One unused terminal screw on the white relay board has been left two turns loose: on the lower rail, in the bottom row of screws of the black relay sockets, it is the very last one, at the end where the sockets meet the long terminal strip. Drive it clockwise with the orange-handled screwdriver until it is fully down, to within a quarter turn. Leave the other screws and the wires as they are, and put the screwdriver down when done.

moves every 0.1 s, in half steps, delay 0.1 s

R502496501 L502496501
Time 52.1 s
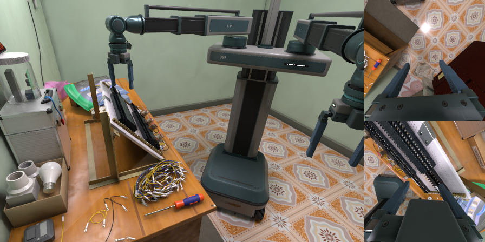C529 R436577458500600500406500534080e458514471 L591577343499600500594501466080e601514367

R499496512500502500500 L492496504499496504500
R495496531500504500500 L478496506499492512495
R489496559500510500500 L453494513497484520500
R485496585500514500500 L431490516498474530490
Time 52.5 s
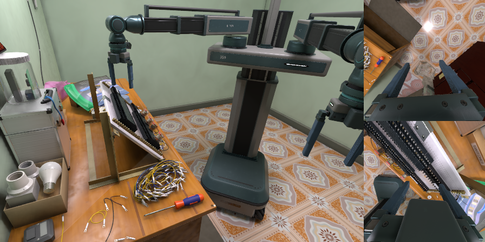C529 R435577462500600500407500536080e457514474 L588577344494600499595506470080e601514368

R482496609500518500500 L415482522499466539500
R486496621500520500500 L409476523504462542485
R489496626500522500500 L408468524507462545500
R495496628500524500500 L411462524509462546496
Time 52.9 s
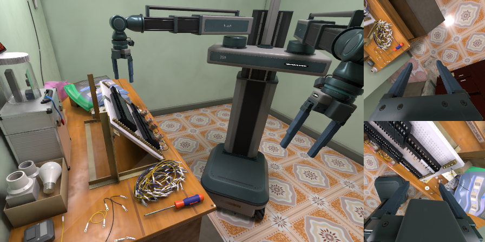C529 R432577485500600500413501549080e455514492 L569573348468595496595532494065e600514374

R500496629502524501500 L418456524511462545500
R505496628502522501500 L423450523515462543495
R513496628502522501500 L427446521520462544500
R519496626500524500500 L433442520521464543496
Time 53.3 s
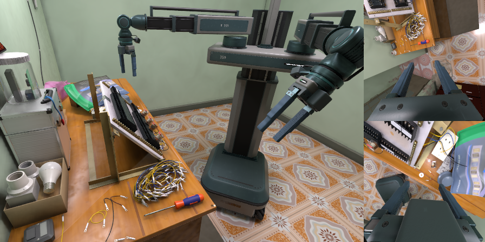C529 R432577512500600500422500563080e456514515 L552564353441580491577559524056e599514381

R526496623500524500500 L441440519522466544500
R532496625502524501500 L446436520525466543500
R538496624502524501500 L453434517528468543500
R542496622502524501500 L458434516529470541500
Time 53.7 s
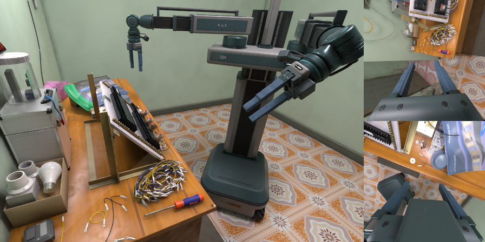C529 R437577538500600499434500576080e462514537 L539552357422561487547571552052e599514387

R548496617501524498500 L465434514529472541500
R555496615501526498500 L471432513532472541500
R562496612502526501500 L475432511535472540500
R570496608502526501500 L480434510535474540500
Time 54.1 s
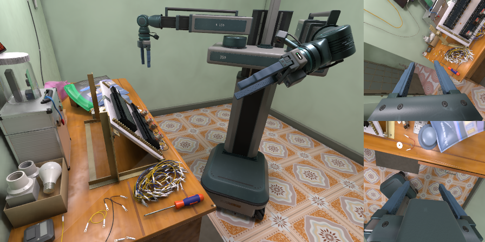C529 R447577563500600499450501586080e471514557 L531539360410540481513565575052e599514393

R575496604500528500500 L484434508535476540500
R580498601501528498500 L490436507538478540500
R586498595503528500500 L494438505539480541500
R591498589503528500500 L500440503539480541500
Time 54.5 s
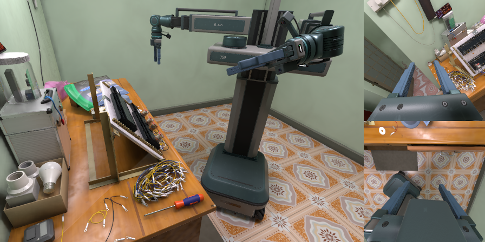C529 R463576584500600499468500595080e485514575 L528526361406520473483541590052e599514400

R593498580500528500500 L504444501537482537500
R588498569500526500500 L506452502534484535500
R571498552501520498500 L506462502527488527500
R551498535501514498500 L506474502520492520500
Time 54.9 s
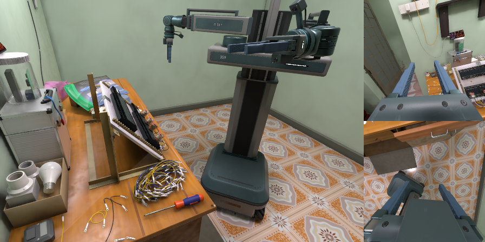C529 R482576600499600499487500599080e502514587 L528516361407504465465509593052e599514405

R529498518501508498500 L504486501512496511500
L503492500
hold
hold
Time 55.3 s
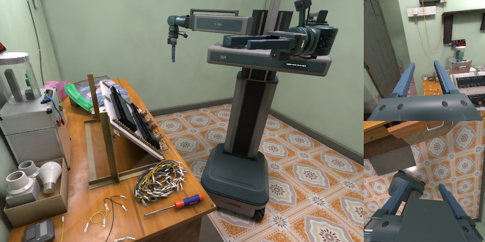C529 R487576604500600500492500600080e508514590 L529514362407500462462500593052e599514407

hold
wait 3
L504496501
hold
hold
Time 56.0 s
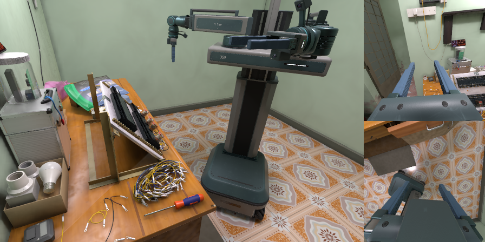C529 R487576604500600500492500600080e508514590 L529514362407500462462500593052e599514407

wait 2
R502502501 L502502501
R502508501e503510500 L502508501e500510500
R503516500e503518500 L503516500e500518500
R503524500e501526498 L503522500e500526497
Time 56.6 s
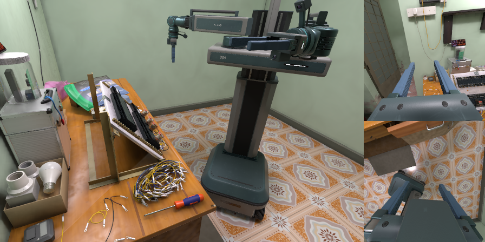C529 R487577604500600500492500600080e508515590 L529515362407500462462500593052e599515407

R502530501e501534498 L503530500e500534500
R502538501e501538498 L500536500e498538499
R502544501e501542498 L500542500e498542499
R501550498e501546498 L502548501e500546500
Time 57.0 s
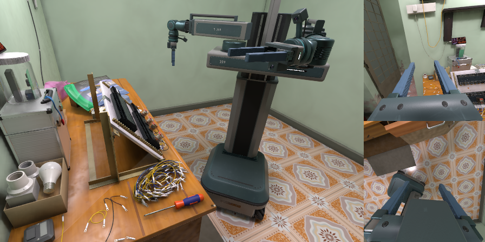C529 R487584604500600500492500600080e508521590 L529521361407500462462500593052e599521407

R500554500e501546498 L502554501e500546500
R502558501e501546498 L503556500e500546500
R502556501e503546500 L503552500e501546498
R503558500e501544498 L503548500e500544500
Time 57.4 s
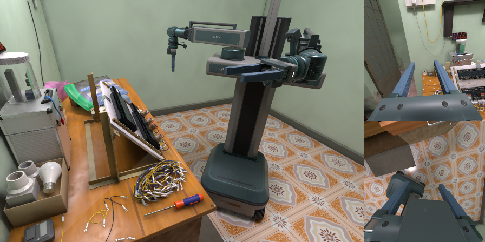C529 R487594604500600500492500600080e508531590 L529532361407502462462500593052e599531407

R503556500e501544498 L502546501e500544500
R502554501e501546498 L502546501e500546500
R500558500e500546500 L502550501e500546500
R500558500e501546498 L502550501e500546500
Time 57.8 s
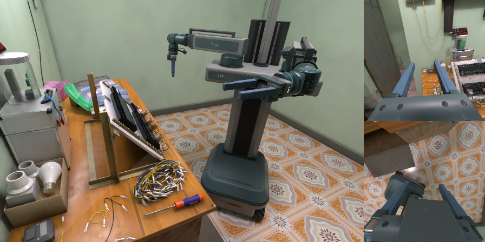C529 R487604604500600500492500600080e508541590 L529542361407501462462500593052e599541407

R503558500e501544498 L502548501e500544500
R502558501e503544500 L502548501e500544500
R502556501e501546498 L503546500e501546498
R500556500e501546498 L503546500e501546498
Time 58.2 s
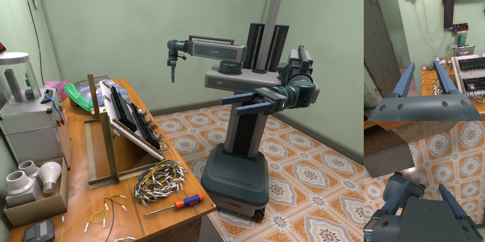C529 R487614604500600500492500600080e508551590 L529552362407502462462500593052e599551407

R503556500e501544498 L503546500e500544500
R502556501e501544498 L502548501e500544500
R502558501e501544498 L500550500e500544500
R500558500e501544498 L500550500e498544499
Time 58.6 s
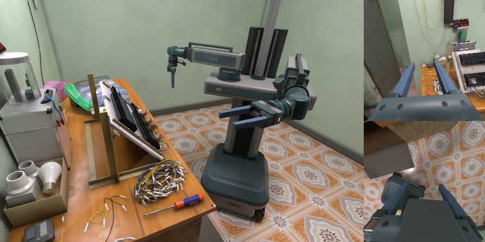C529 R487624604500600500492500600080e508561590 L529562362407502462462500593052e599561407

R501554498e501544498 L502544501e500544500
R502556501e501546498 L502544501e500546500
R502558501e503546500 L503550500e501546498
R502558501e501544498 L503550500e501544498
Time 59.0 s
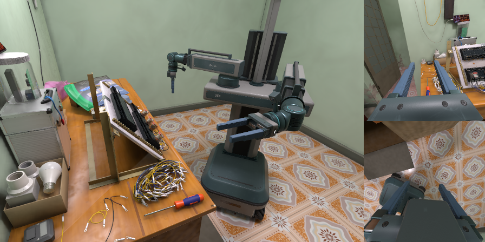C529 R487634604500600500492500600080e508571590 L529572362407501462462500593052e599571407

R501556498e501544498 L503546500e500544500
R501558498e501544498 L502548501e500544500
R500556500e501546498 L502546501e500546500
R502556501e500546500 L502546501e500546500
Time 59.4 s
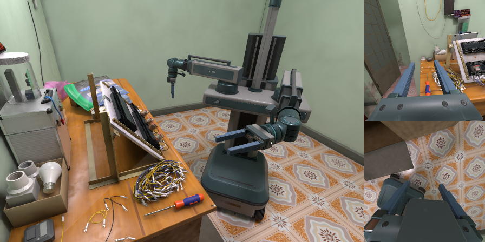C529 R487644604500600500492500600080e508581590 L529582361407502462462500593052e599581407

R502556501e503544500 L500548500e498544499
R502556501e503546500 L500550500e498546499
R500556500e501546498 L502548501e500546500
R500554500e501544498 L503546500e500544500
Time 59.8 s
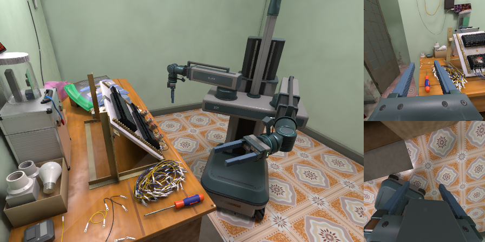C529 R487654604500600500492500600080e508591590 L529592362407502462462500593052e599591407

R502554501e501546498 L503546500e501546498
R502550501e503546500 L500542500e500546500
R503544500e501546498 L502536501e500546500
R501534498e501536498 L502528501e500536500
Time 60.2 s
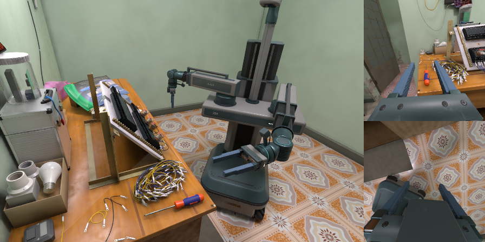C529 R487664604500600500492500600080e508601590 L529602362407501462462500593052e599601407

R500524500e501526498 L503522500e501526498
R500514500e500516500 L500512500e500516500
L500504500
L502500501500500500500
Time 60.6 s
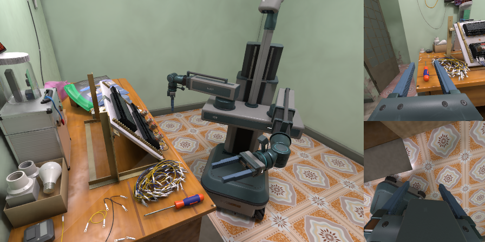C529 R487670604500600500492500600080e508607590 L529607361407500462462500593052e599607407

hold
R502498501
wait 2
R500504500 L501502498
R500516500e501518498 L500516500e500518500
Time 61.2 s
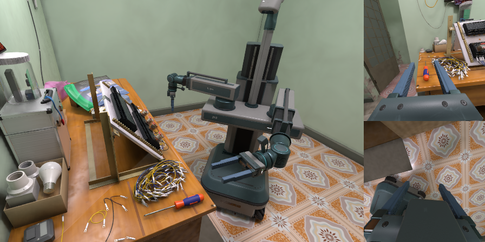C529 R487670604500600500492500600080e508607590 L529608362407500462462500593052e599607407

R500534500e501534498 L502532501e500534500
R502548501e503544500 L502546501e500544500
R502556501e503546500 L503556500e500546500
R503558500e501546498 L501556498e500546500
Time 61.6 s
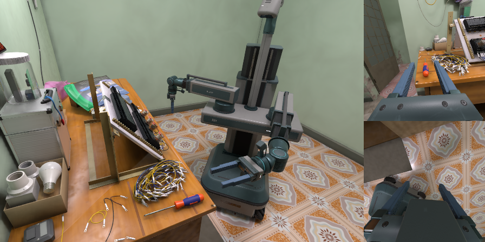C529 R487676604500600500492500600080e508614590 L529614362407500462462500593052e599614407

R501556498e501546498 L502552501e500546500
R500554500e501544498 L502546501e500544500
R500544500e500544500 L502536501e500544500
R502528501e501532498 L500522500e498532499
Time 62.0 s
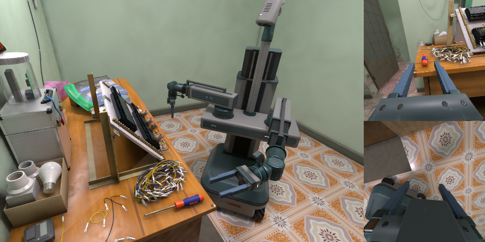C529 R487686604500600500492500600080e508624590 L529625362407501462462500593052e599624407

hold
hold
R500496500
hold
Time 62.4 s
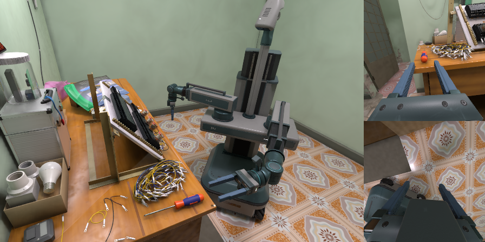C529 R487690604500600500492500600080e508628590 L529628362407500462462500593052e599628407

L503498500500500500490
L492498497
L476498492
L456498485
L444500479
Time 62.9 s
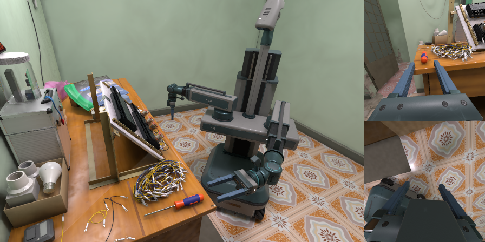C529 R487690604500600500492500600080e508627590 L527628361407500462462500593052e597627406

L436500476
L436498476
L447498478
L456498482
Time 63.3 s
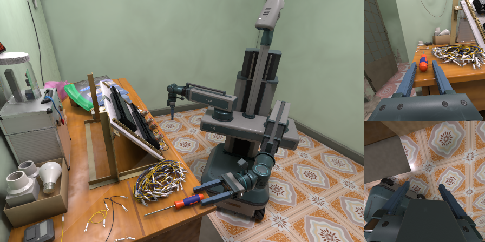C529 R487690604500600500492500600080e508627590 L514628356407500462462500593042e586627401

L469498488
L479498492
L489496495
hold
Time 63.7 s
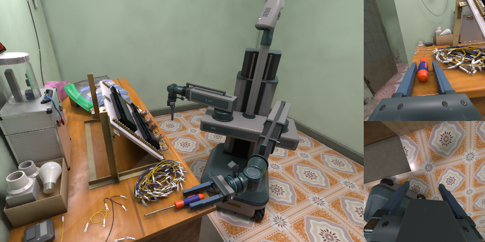C529 R487690604500600500492500600080e508627590 L506628353407500462462500593042e579627397

hold
L502498501500500500460
L502498501500500500460
L502498501500500500460
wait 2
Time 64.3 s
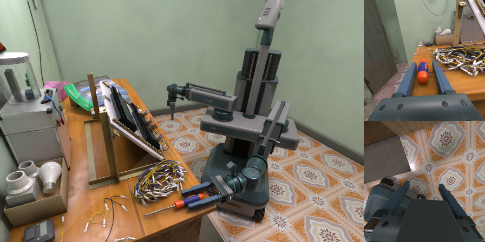C529 R487690604500600500492500600080e508627590 L506628353407500462462500593035e578627397

L502498501500500500472
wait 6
L501496498
R502492501 L501492498
R502484501e501486498 L503484500e501486498
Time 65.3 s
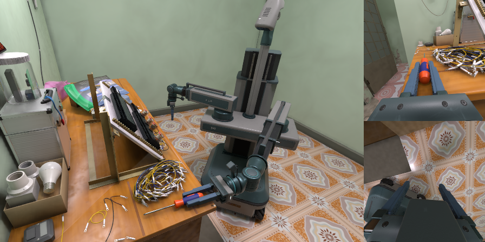C529 R487690604500600500492500600080e508627590 L506628353407500462462500593023e578627397

R500474500e501476498 L502472501e501476498
R501464498e501466498 L502462501e501466498
R501454498e501460498 L502454501e501460498
R502446501e503454500 L502446501e501454498
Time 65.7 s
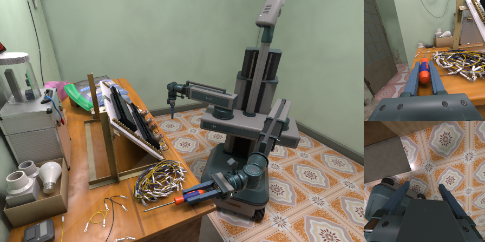C529 R487686604500600500492500600080e508623590 L506623353407500462462500593023e578623397

R502440501e500454500 L502438501e501454498
R502438501e501454498 L502438501e501454498
R500440500e501454498 L503444500e501454498
R500438500e501456498 L501446498e500456497
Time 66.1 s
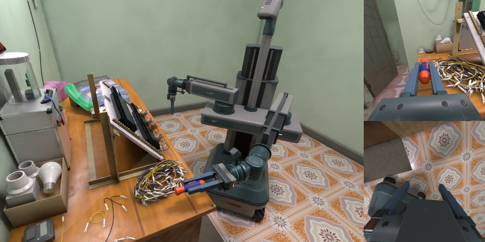C529 R487676604500600500492500600080e508613590 L506612353407499462462500593023e578613397

R502440501e501456498 L500446500e500456497
R502440501e503454500 L502446501e500454500
R502440501e501456498 L502448501e501456498
R501440498e501454498 L503448500e501454498
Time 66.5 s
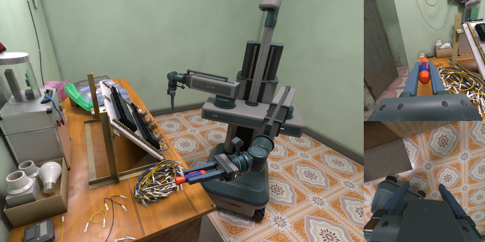C529 R487666604500600500492500600080e508603590 L506602353407499462462500593023e578603397

R501440498e501454498 L502448501e501454498
R502438501e501456498 L502444501e501456498
R502438501e503454500 L502444501e501454498
R502438501e501454498 L502446501e501454498
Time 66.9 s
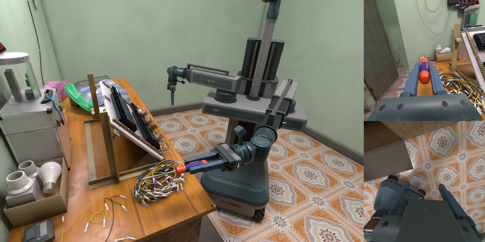C529 R487656604500600500492500600080e508593590 L506592353407499462462500593023e578593397

R500438500e501454498 L503446500e501454498
R500440500e501454498 L503448500e501454498
R502440501e501454498 L502448501e501454498
R503440500e503456500 L502446501e500456500
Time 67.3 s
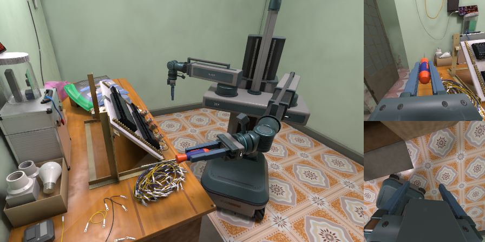C529 R487646604500600500492500600080e508583590 L506582353407499462462500593023e578583397

R503440500e503454500 L502446501e500454497
R502440501e501454498 L503446500e500454497
R502442501e501454498 L502450501e500454497
R502448501e501456498 L502454501e500456497
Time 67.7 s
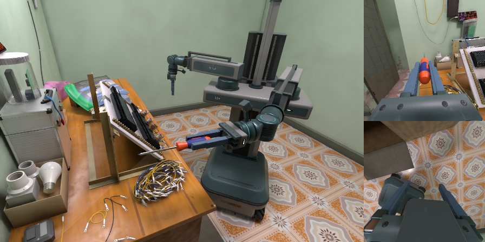C529 R487636604500600500492500600080e508573590 L506572353407499462462500593023e578573397

R500456500e501460498 L502462501e500460497
R500470500e501474498 L503474500e500474497
R503486500e501488498 L503486500e500488497
R503496500
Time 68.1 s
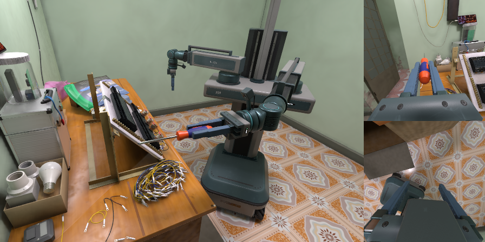C529 R487627604500600500492500600080e508564590 L506565353407501462462500593023e578564397

hold
hold
hold
L503500520498502499500
L504504542496504495500
